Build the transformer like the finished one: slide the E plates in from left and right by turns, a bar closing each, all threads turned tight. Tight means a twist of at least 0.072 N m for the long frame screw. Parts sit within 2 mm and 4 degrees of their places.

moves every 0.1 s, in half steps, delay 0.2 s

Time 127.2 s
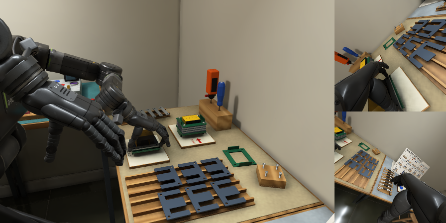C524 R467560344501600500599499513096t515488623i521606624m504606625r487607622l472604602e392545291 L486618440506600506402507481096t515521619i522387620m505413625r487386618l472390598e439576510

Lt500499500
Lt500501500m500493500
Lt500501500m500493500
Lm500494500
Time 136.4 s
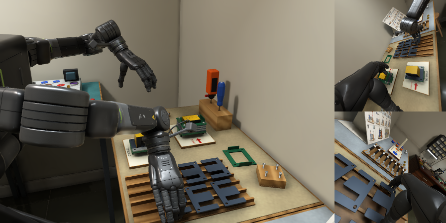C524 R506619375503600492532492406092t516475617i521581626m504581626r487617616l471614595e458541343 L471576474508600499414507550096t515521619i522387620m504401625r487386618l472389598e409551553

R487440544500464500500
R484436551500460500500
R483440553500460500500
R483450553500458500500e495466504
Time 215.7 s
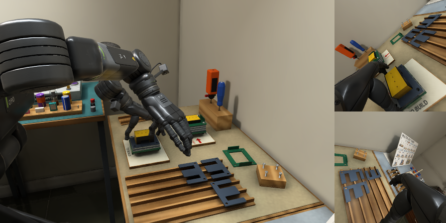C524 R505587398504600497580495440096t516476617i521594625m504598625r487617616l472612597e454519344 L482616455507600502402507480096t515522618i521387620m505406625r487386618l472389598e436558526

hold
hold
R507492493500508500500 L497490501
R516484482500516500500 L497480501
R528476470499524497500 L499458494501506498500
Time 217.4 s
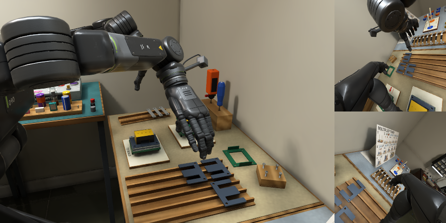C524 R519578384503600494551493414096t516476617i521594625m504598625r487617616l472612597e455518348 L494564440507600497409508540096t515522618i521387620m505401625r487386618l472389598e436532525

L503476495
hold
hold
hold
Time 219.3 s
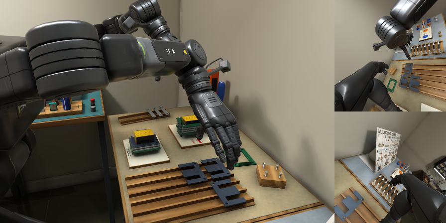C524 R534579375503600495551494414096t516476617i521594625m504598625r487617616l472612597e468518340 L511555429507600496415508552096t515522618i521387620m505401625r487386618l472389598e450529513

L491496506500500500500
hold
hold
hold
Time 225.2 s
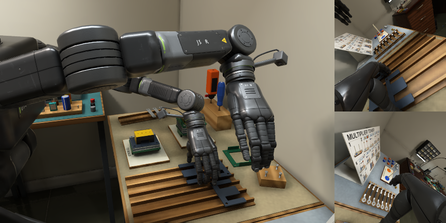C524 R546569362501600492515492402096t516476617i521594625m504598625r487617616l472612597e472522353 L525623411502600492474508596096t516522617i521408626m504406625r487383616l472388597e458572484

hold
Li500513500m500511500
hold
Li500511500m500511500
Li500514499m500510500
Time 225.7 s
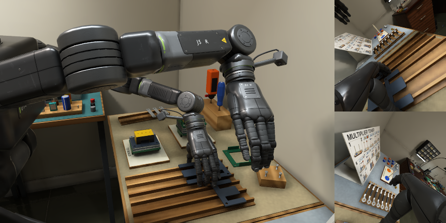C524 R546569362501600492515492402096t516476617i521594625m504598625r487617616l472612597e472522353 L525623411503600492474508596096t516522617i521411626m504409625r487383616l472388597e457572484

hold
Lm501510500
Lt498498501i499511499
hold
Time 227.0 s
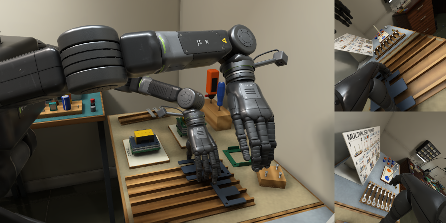C524 R546569363501600492515492402096t516476617i521594625m504598625r487617616l472612597e472522353 L525620411503600492474508596091t516525617i521418626m504419626r487383616l472387596e458570485

L476398535499468502500e495444572
L472390537499464502500e491436570
L469398537499462502500
L470418540500460500500
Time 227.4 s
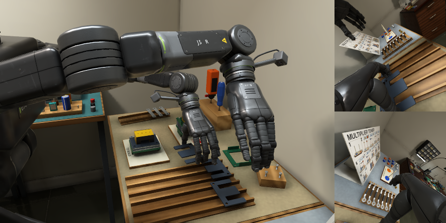C524 R546569363501600492515492402096t516476617i521594625m504598625r487617616l472612597e472521353 L522605415504600492460508591091t516525617i521418626m504419626r487383616l472387596e457563497

L472442541502458501500
L470468540501458503500
L470484540499458502500
L470496540500458500500
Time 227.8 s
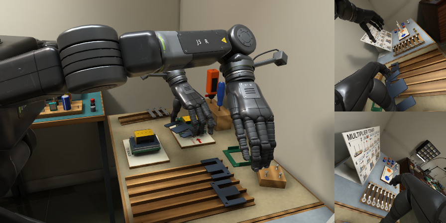C524 R546569363501600492515492402096t516476617i521594625m504598625r487617616l472612597e472521353 L517589423506600494437509577091t516525617i521418626m504419626r487383616l472387596e454552509

L470498540500458500500
L470498540502460501500
L472498541501460503500
L471498539499458502500e487490520
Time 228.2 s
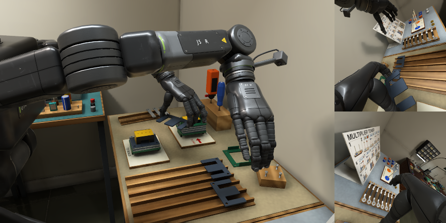C524 R546569363501600492515491402096t516476617i521594625m504598625r487617616l472612597e472521353 L511587431508600495418509557091t516525617i521418626m504419626r487383616l472387596e450550517

L471500539500458500500
L471504539500458500500
L470508540502460501500
L470514540502460501500
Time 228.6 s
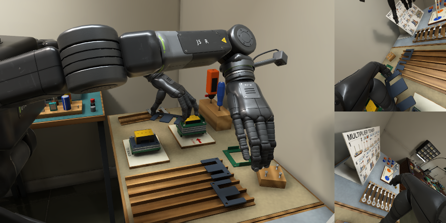C524 R546569363501600492515491402096t516476617i521594625m504598625r487617616l472612597e472521353 L506588439508600497405509531091t516525617i521418626m504419626r487383616l472387596e448549521

L473514540502460501500
L475516536500462500500
L476512530500468500500
L484508518502480501500
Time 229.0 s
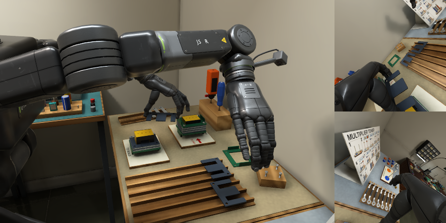C524 R546569363501600492515491402096t516476617i521594625m504598625r487617616l472612597e472522353 L501590447509600500400509504091t516525617i521418626m504419626r487383616l472387596e446550523

hold
L497498501
L497496501500500500500
hold
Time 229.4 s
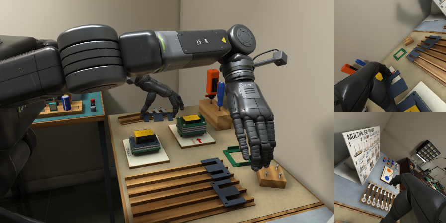C524 R546569363501600491515491402096t516476617i521594625m504598625r487617616l472612597e472522353 L498593451508600502401509489091t516525617i521418626m504419626r487383616l472387596e445552524

hold
B498500505
B491499519
B483497537
B477496550
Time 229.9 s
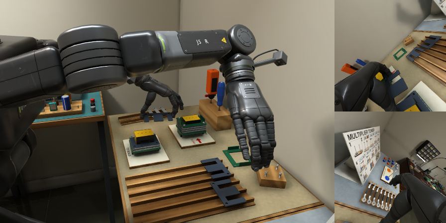C524 R546569363501600492515491402096t516476617i521594625m504598625r487617616l472612597e472522353 L497592452508600502401508489091t516525617i521418626m504419626r487383616l472387596e445552524

B477496551
B481497541
B489498524
hold
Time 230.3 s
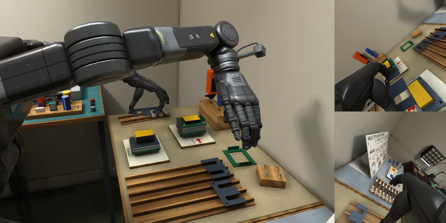C524 R543568382502600492528491404096t516476617i521594625m504598625r487617616l472612597e472521362 L483592464508600503403509476091t516525617i521418626m504419626r487383616l472387596e423551529

L507502500
hold
hold
hold
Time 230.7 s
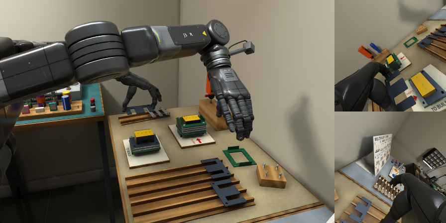C524 R543569388502600492532491406096t516476617i521594625m504598625r487617616l472612597e471522367 L480593467508600503404509472091t516525617i521418626m504419626r487383616l472387596e415552530

hold
hold
hold
hold
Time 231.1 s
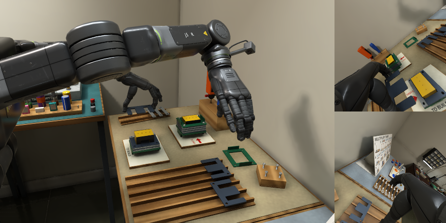C524 R542569388503600492532491406096t516476617i521594625m504598625r487617616l472612597e471521366 L479592467508600503404509472091t516525617i521418626m504419626r487383616l472387596e416552530

hold
L497500501
L496520500
L498544499
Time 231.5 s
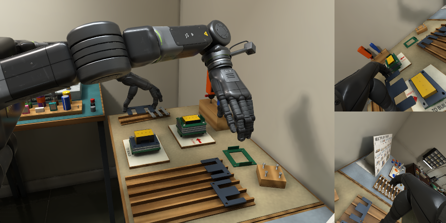C524 R543569388502600492532491406096t516476617i521594625m504598625r487617616l472612597e471522366 L480593467508600503404508472091t516525617i521418626m504419626r487383616l472387596e416552530

L498558499
L498554499
L497538501
L497518501
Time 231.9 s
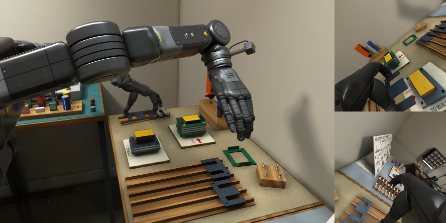C524 R543569388503600492532491406096t516476617i521594625m504598625r487617616l472612597e471522366 L480600467508600503404508472091t516525617i521418626m504419626r487383616l472387596e415556530

hold
hold
hold
hold
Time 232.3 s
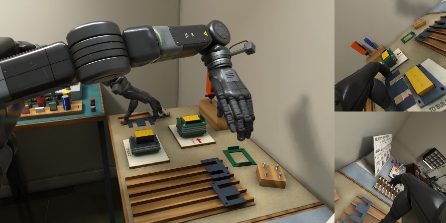C524 R543569388503600492532491406096t516476617i521594625m504598625r487617616l472612597e471521366 L480605467508600503404509472091t516525617i521418626m504419626r487383616l472387596e414559530

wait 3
L498516499
L498534499502502501500e500512496
L498544496e503518492
L500534493502500501500e506514490
L500522488502500501500
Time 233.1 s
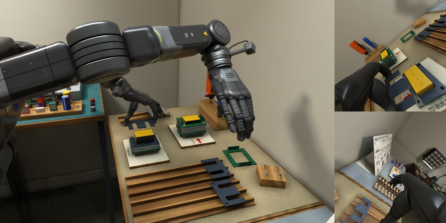C524 R543569388503600492532491406096t516476617i521594625m504598625r487617616l472612597e471522366 L480609467508600503404508473091t516525617i521418626m504419626r487383616l472387596e414560529

L502506485
L504498479
L504498474
L505500473
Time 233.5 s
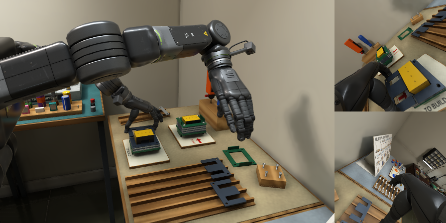C524 R543569388503600492532491406096t516476617i521594625m504598625r487617616l472612597e471521366 L480614466507600505404508473091t516525617i521418626m504419626r487383616l472387596e416563527

L504500474
L502498482
hold
hold
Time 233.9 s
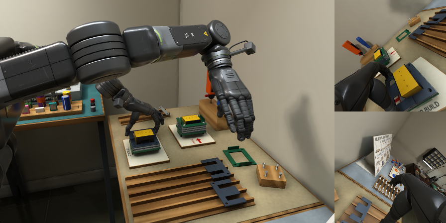C524 R543569388503600492532491406096t516476617i521594625m504598625r487617616l472612597e471521366 L482614461507600505404508473091t516524617i521418626m504419627r487383616l472387596e419564523

hold
Lt500499500i500489500m500486501l500499500
Li500486499
Li499486499m501486500
Lt500501500i500493499m500489499
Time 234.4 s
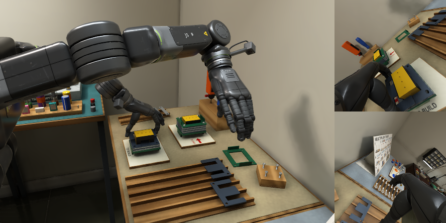C524 R543569388503600492532491406096t516476617i521594625m504598625r487617616l472612597e471521366 L482614460507600505404508473093t516524617i521417626m504417627r487383616l472387596e420564523

Li500501500m500496499
Li500504501m500500499
Lm500502499l500500501
Li500501500
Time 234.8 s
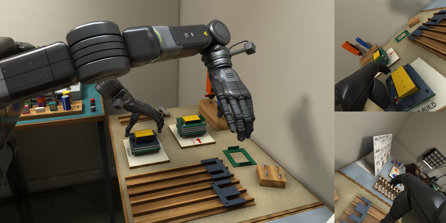C524 R543569388503600492532491406096t516476617i521594625m504598625r487617616l472612597e471521366 L482614460507600505404508473096t516524617i521404625m505400627r487383616l472387595e420564523

hold
hold
hold
L487496520497498505500
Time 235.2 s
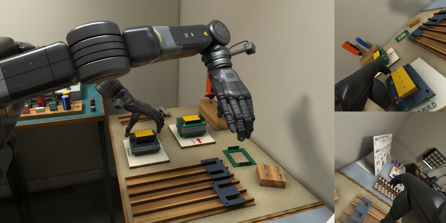C524 R543569388503600492532491406096t516476617i521594625m504598625r487617616l472612597e471521366 L482614460507600505404508473096t516525617i520407625m505402626r487383616l472388597e420564523

L476494539495496508500
L461494544492496509500m499499499e463490540
L450496530493496507500
L440496509
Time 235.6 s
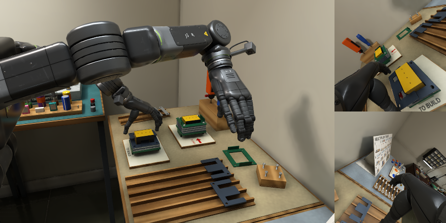C524 R543569388502600492532492406096t516476617i521594625m504598625r487617616l472612597e471521366 L479614464503600502404504471096t516525617i520407625m505402626r487383616l472388597e417563526

L435498490
L445498475501500503500
L463500472
L486500470
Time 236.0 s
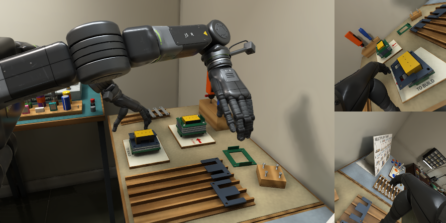C524 R543569388503600492532491406096t516476617i521594625m504598625r487617616l472612597e471522366 L467613465501600500405501470096t516525617i520407625m504401625r487383616l472388597e412563531

L500500469i501500500e524500477
L507498469e527498477
L507498467i505500500e524500477
L503502476i506500501
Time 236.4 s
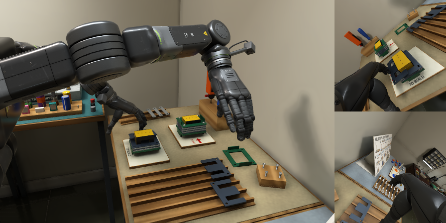C524 R543569389503600492532491406096t516476617i521594625m504598625r487617616l472612597e471522366 L465613460500600500405500469096t516525617i518407625m504401625r487383616l472388597e414564528

Li505500501
L497504498
L496502502
L498502503
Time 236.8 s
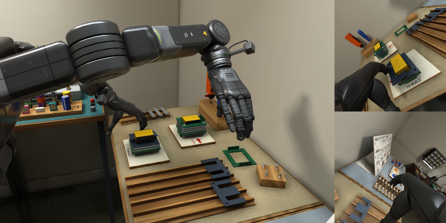C524 R542569389503600492532491406096t516476617i521594625m504598625r487617616l472612597e471522366 L466613458501600501405501468096t516525617i519406625m504401625r487383616l472388597e418564525

hold
Li502500500
L497502498499502502500
Li503500500
L498502499
L498498499t499493503i500480495m500487497r500505503l500501501
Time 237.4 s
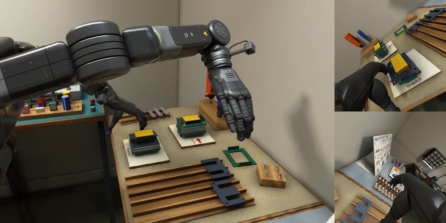C524 R543569388503600492532491406096t516476617i521594625m504598625r487617616l472612597e471522366 L465613458501600500405501469096t516525617i521406625m504401625r487383616l472388597e417564526

L498492499t499495502i500475492m500485496r500503502
L500484504500504500500i500478492
L500480514500510500500i500496498
L504478528500518500500i500503501
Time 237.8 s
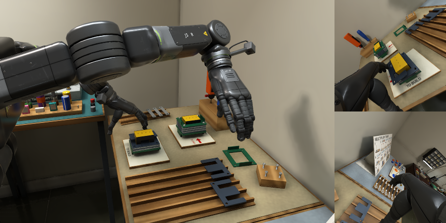C524 R543569388503600492532491406096t516476617i521594625m504598625r487617616l472612597e471522366 L465612458500600500405500470096t515520619i521386620m504389622r487386618l472389598e417564526

L508480540500528500500i500505502
L510480551499536497500
L511482554499540497500
L512482557499542497500e434470548
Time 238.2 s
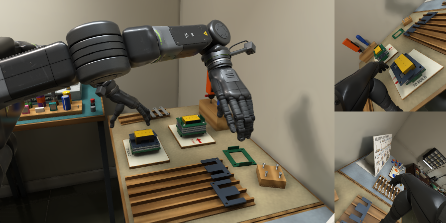C524 R543569388503600492532491406096t516476617i521594625m504598625r487617616l472612597e471521366 L467608464500600500401500484096t515520619i521386620m504386621r487386618l472389598e412561532

L513484555499542497500
L513488555499542497500
L512494557499542497500
L512498557499540497500
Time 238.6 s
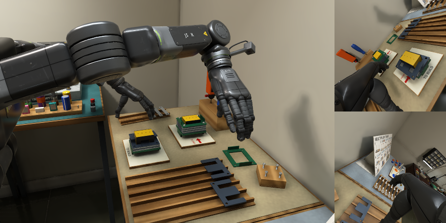C524 R543569388503600492532491406096t516476617i521594625m504598625r487617616l472612597e471522366 L469606475501600500401502512096t515520619i521387620m504386621r487386618l472389598e399555542

L513498555499540497500
L513498555499542497500
L513498555499542497500
L513498555500542496500
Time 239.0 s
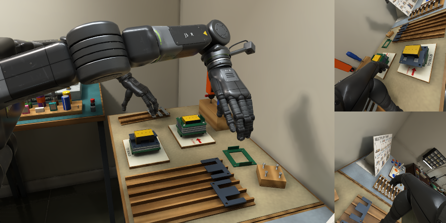C524 R542569388503600492532491406096t516476617i521594625m504598625r487617616l472612597e471522366 L472605486503600498408503539096t515520619i521387620m504386621r487386618l472389598e389553546

L511498554500542496500
L511500554499542497500
L512506552499542497500
L512516552499542497500
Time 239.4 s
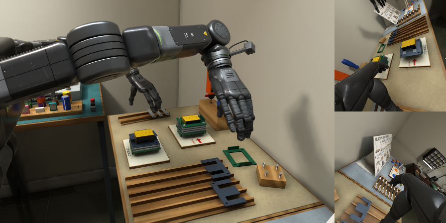C524 R543569388503600492532491406096t516476617i521594625m504598625r487617616l472612597e471522366 L475605497504600497423505563096t515520619i521387620m504386621r487386618l472389598e385553548

L512526552501542498500
L513536555500542500500
L513542555500542500500
L513540551499538497500e546520475
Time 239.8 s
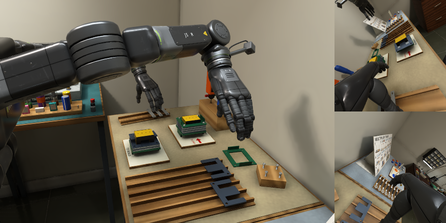C524 R543569389503600492532491406096t516476617i521594625m504598625r487617616l472612597e471522366 L478609508504600495443506582096t515520619i521387620m504386621r487386618l472389598e388557546

L509534541499534497500e546514475
L506522528501524498500
L501512513
hold
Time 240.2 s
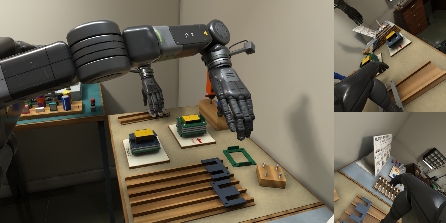C524 R543569389503600492532491406096t516476617i521594625m504598625r487617616l472612597e471521366 L480617518503600493465508593096t515520619i521387620m504386621r487386618l472389598e396561542

hold
hold
hold
hold
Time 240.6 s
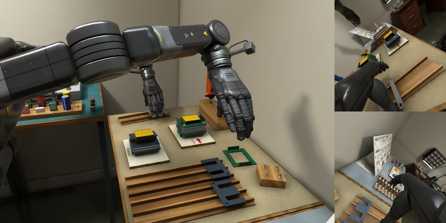C524 R542569388503600492532491406096t516476617i521594625m504598625r487617616l472612597e471522366 L480618519503600494468507594096t515520619i521387620m504386621r487386618l472389598e398562540

L499498497
L500498496
hold
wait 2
L497496498m500513504
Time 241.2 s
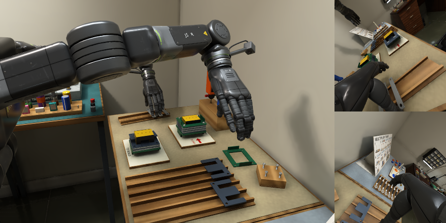C524 R543569388503600492532491406096t516476617i521594625m504598625r487617616l472612597e471522366 L481618519503600494468507594096t515520619i521387620m504386621r487386618l472389598e399562540

hold
Lm500513503
hold
hold
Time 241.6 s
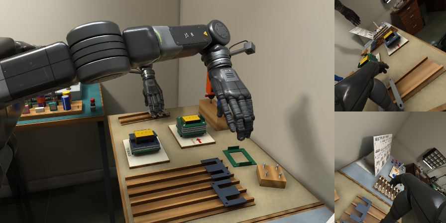C524 R543569389503600492532491406096t516476617i521594625m504598625r487617616l472612597e471522366 L480618518503600494468507594096t515520619i521387620m504398625r487386618l472389598e398562540

hold
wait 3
L498510499
L498522499500502500500
L498528499
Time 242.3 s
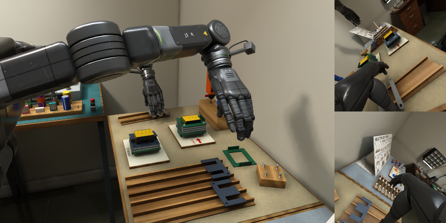C524 R543569389503600492532491406096t516476617i521594625m504598625r487617616l472612597e471522366 L480618519503600494468507594096t515520619i521387620m504402625r487386618l472389598e398562540

L499522497
L499512497
hold
hold
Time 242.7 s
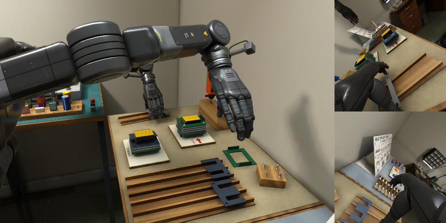C524 R543569389503600492532491406096t516476617i521594625m504598625r487617616l472612597e471522366 L480623519503600494469507595096t515520619i521387620m504402625r487386618l472389598e399564539

hold
Lm500507500
hold
Lm500507500
Lm500506500
Lm500506500
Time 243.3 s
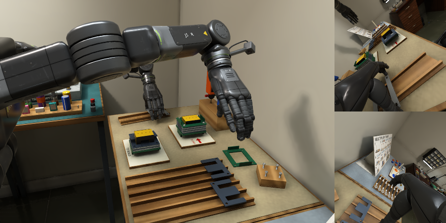C524 R543569388503600492532491406096t516476617i521594625m504598625r487617616l472612597e471522366 L480624519503600494469507595096t515520619i521387620m504407625r487386618l472389598e399565539

Lm500506500
Lm500506500
Lm500506500
hold
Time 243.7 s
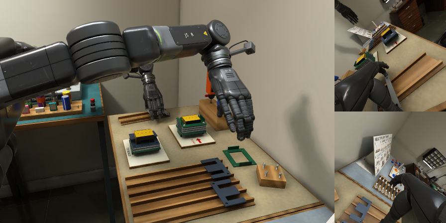C524 R543569388503600492532491406096t516476617i521594625m504598625r487617616l472612597e471522366 L480624519503600494469507595096t515520619i521387620m504412625r487386618l472389598e399565539

Lt500498500
hold
Lm501504499
hold
L497492498
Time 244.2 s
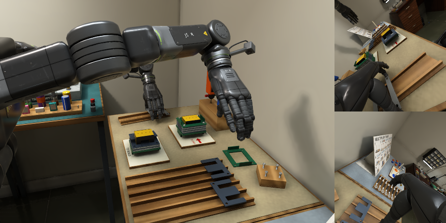C524 R543569388503600492532491406096t516476617i521594625m504598625r487617616l472612597e471522366 L480624519503600494469507595096t516521618i521387620m504414625r487386618l472389598e399565539

L498486496
L499474497
L499466497
L498468499
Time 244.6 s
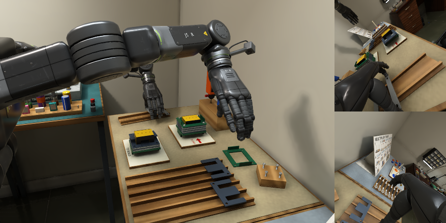C524 R543569389503600492532491406096t516476617i521594625m504598625r487617616l472612597e471522366 L480622518503600494469507595096t516521618i521387620m504414625r487386618l472389598e399564540

L498478499
hold
hold
hold
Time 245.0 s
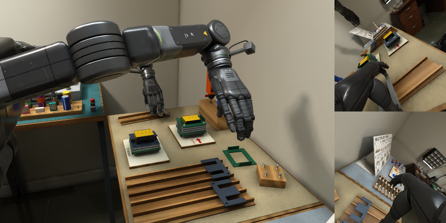C524 R543569388503600492532491406096t516476617i521594625m504598625r487617616l472612597e471522366 L480618518503600494469507595096t516521618i521387620m504414625r487386618l472389598e399562540

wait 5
L500482481500490500500
L503464462500480500500
L503446438500470500500e475472517
L504438427500464500500e475466517
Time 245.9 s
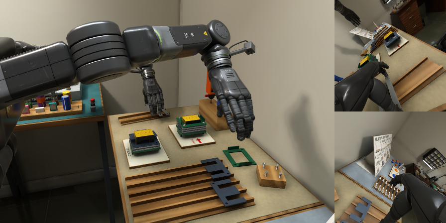C524 R543569389503600492532491406096t516476617i521594625m504598625r487617616l472612597e471522366 L480617518503600494467507594096t516521618i521387620m504414625r487386618l472389598e398562541

L503438419498460499500e482464514
L503446419498458499500
L506460419500458500500
L506472419500458500500
